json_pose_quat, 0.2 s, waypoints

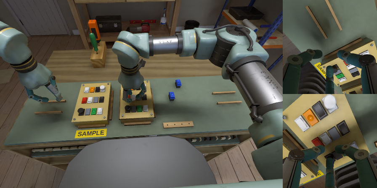R 453 11 110, 0 0 -100, -89 -46 0, 26, tips 0 -21 146, 18 11 147, -18 10 147. L 446 325 148, 0 0 -100, 100 -1 0, 37, tips 0 27 146, 23 -14 147, -23 -13 147. Base. Head -4 52. Camera 101 -3 578, 61 -4 -79, -7 -100 0
{"right": {"position": [0.453, 0.011, 0.110], "rotation": [0.001, 0.855, -0.519, 0.002], "gripper": 0.026, "thumb": [0.000, -0.021, 0.146], "index": [0.018, 0.011, 0.147], "middle": [-0.018, 0.010, 0.147]}, "left": {"position": [0.446, 0.325, 0.148], "rotation": [0.002, 0.710, 0.704, -0.001], "gripper": 0.037, "thumb": [0.000, 0.027, 0.146], "index": [0.023, -0.014, 0.147], "middle": [-0.023, -0.013, 0.147]}, "base": [0.000, 0.000, 0.000], "head": [-0.067, 0.909]}

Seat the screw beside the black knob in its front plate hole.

{"right": {"position": [0.396, 0.047, 0.108], "rotation": [0.002, 0.855, -0.519, 0.001]}, "left": {"thumb": [0.000, 0.026, 0.146], "index": [0.022, -0.013, 0.146], "middle": [-0.023, -0.013, 0.146]}}
